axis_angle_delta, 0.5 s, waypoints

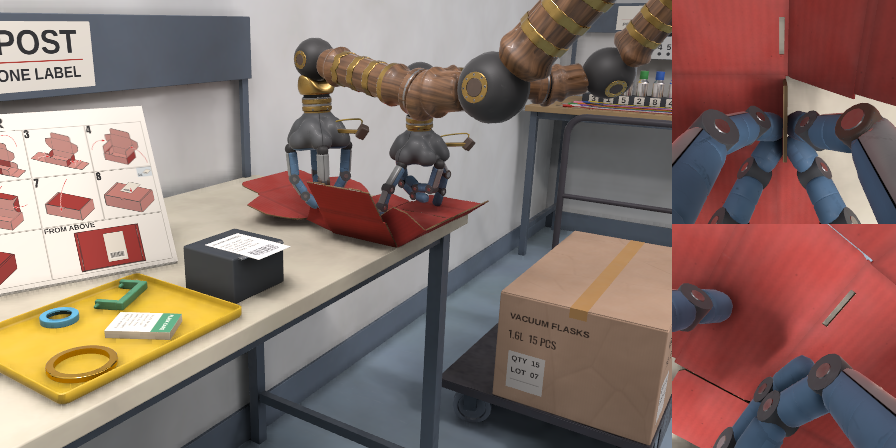R 666 -98 864, 0 -6 -100, 20 98 -6, 174, tips 0 -65 176, -25 0 112, -1 129 168, 17 0 147. L 766 138 915, -7 2 -100, -70 71 6, 7, tips 0 14 178, 11 -1 178, 0 -12 178, -13 1 178. Base. Camera -36 1197 1264, 56 -78 -29, -81 -59 0

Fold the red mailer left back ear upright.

right position: -0.1 -0.3 -1.0; rotation: -0.90 0.18 -0.41 2.6; gripper: 15.9; thumb: 0.0 0.1 0.0; index: 0.0 0.0 0.1; middle: -0.6 -1.1 0.6; ring: 0.4 0.0 -0.5
left position: -3.7 -0.8 1.0; rotation: 0.46 -0.81 0.38 18.7; gripper: 0.0; thumb: 0.0 -0.6 -0.3; index: -1.0 0.1 -0.6; middle: 0.0 1.0 -0.6; ring: 1.1 -0.1 -0.6
base: 0.0 0.0 0.0
